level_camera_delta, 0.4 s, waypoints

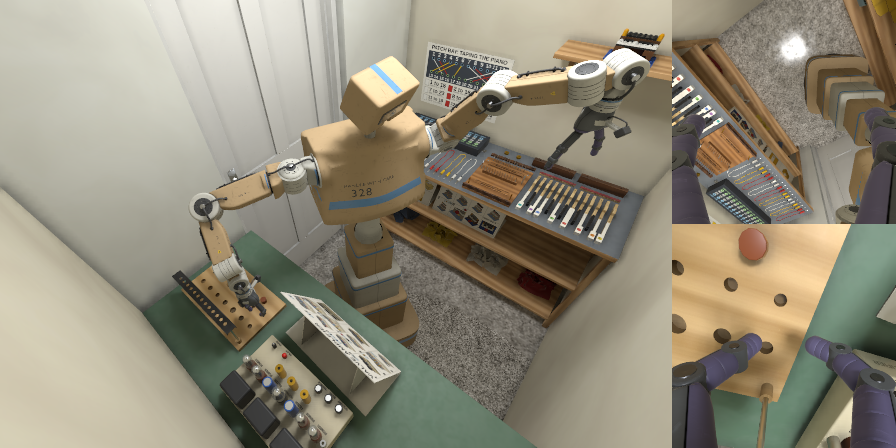R -398 1138 586, 1 100 0, 90 -1 -44, 35, tips 0 -26 146, 0 25 146. L 600 580 717, 0 100 0, -95 0 -31, 126, tips 0 75 146, 0 -74 147. Base. Camera 1227, -5 74 67, 100 7 0

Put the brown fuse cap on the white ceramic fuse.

R504519578500474501501t500500500i500500500 L500500499 B500500500
